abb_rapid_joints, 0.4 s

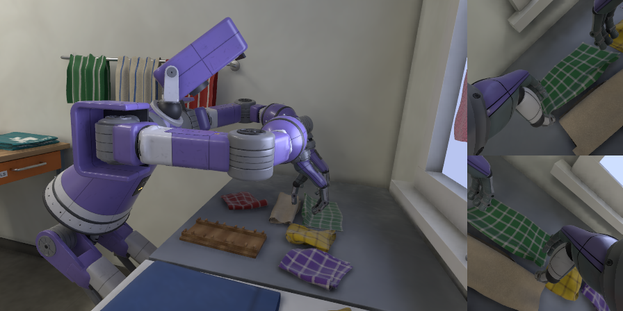R joints 127 10 -87 93 -114 91 -95, 532 75 840, -21 1 -98, 98 -4 -21, 45, tips 15 17 124, 21 76 125, 4 77 125, -12 77 122. L joints 146 63 -112 105 84 -62 33, 549 266 835, -21 4 -98, -96 19 21, 42, tips 15 -18 124, 21 -75 125, 4 -76 126, -13 -75 122. Torso joints 262. Base. Camera 503 -798 1157, -21 95 -21, 97 23 6
T_ROB_R: MoveAbsJ [127.2,10.2,-86.8,93.4,-114.0,91.2,-95.2], vmax, fine, tool0;
T_ROB_R: g_MoveTo 44.5;
T_ROB_R: Set_thumb [15.0,17.1,124.1];
T_ROB_R: Set_index [21.2,76.5,125.4];
T_ROB_R: Set_middle [4.1,76.7,125.2];
T_ROB_R: Set_ring [-12.4,77.0,121.8];
T_ROB_L: MoveAbsJ [146.3,62.7,-112.2,105.5,84.1,-62.0,33.5], vmax, fine, tool0;
T_ROB_L: g_MoveTo 42.1;
T_ROB_L: Set_thumb [14.8,-18.2,124.4];
T_ROB_L: Set_index [21.0,-75.1,125.4];
T_ROB_L: Set_middle [3.9,-75.5,125.6];
T_ROB_L: Set_ring [-12.6,-75.5,121.9];
Set_torso [262.3];
Set_base [0.0,0.0,0.0];

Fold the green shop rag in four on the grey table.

T_ROB_R: MoveAbsJ [128.8,15.4,-86.2,100.3,-114.6,92.3,-93.9], vmax, fine, tool0;
T_ROB_R: Set_thumb [15.1,16.9,124.1];
T_ROB_R: Set_index [21.2,76.5,125.3];
T_ROB_R: Set_middle [4.1,76.8,125.1];
T_ROB_R: Set_ring [-12.4,77.1,121.7];
T_ROB_L: MoveAbsJ [144.7,62.5,-109.6,102.8,90.8,-57.2,15.0], vmax, fine, tool0;
T_ROB_L: g_MoveTo 42.3;
T_ROB_L: Set_thumb [15.0,-17.9,124.3];
T_ROB_L: Set_index [21.0,-75.2,125.4];
T_ROB_L: Set_middle [4.0,-75.5,125.7];
Set_torso [263.8];
